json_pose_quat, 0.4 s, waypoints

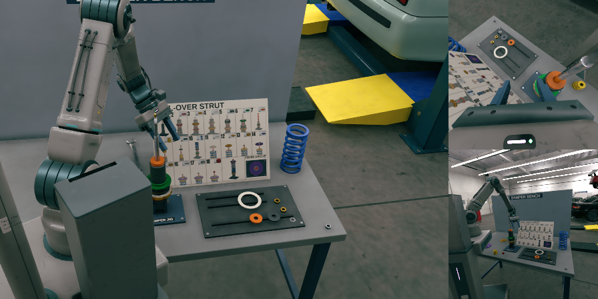R 267 -377 242, -59 -22 -78, -36 93 0, 56. Base. Camera -647 177 1053, 60 -51 -62, -61 -79 6
{"arm": {"position": [0.267, -0.377, 0.242], "rotation": [0.326, 0.172, -0.928, 0.058], "gripper": 0.056}, "base": [0.000, 0.000, 0.000]}

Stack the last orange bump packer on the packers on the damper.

{"arm": {"position": [0.142, -0.454, 0.167], "rotation": [0.331, 0.149, -0.930, 0.054]}}
